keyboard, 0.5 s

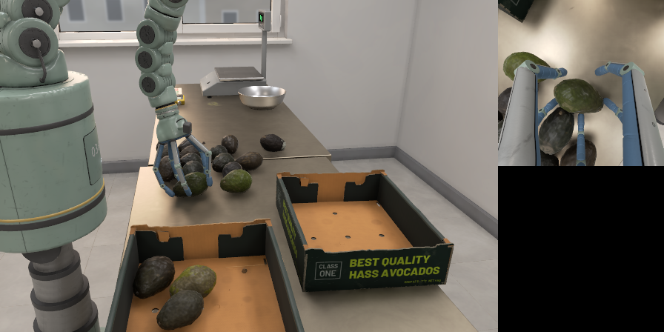R -154 502 1043, 28 94 -17, -91 32 27, 97, tips 0 -54 191, 52 -17 192, 32 45 192, -33 45 192, -52 -17 192. Camera 534, 0 39 92, 100 0 0

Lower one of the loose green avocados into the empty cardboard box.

> f1 x14 thumb 0 7 0 index -7 2 0 middle 0 1 0 ring 4 -6 0
